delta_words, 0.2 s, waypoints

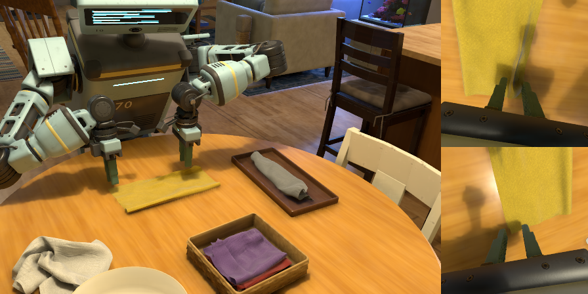R -279 681 1068, 13 97 -21, 50 -25 -83, 28. L -75 664 1165, 0 100 0, -45 0 90, 28. Base. Camera 717, 2 47 88, 100 -5 0

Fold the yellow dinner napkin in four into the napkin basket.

R right 1 up 8 near 4 tipaway 0 L right 4 up 5 near 2 cw 2 B500500500
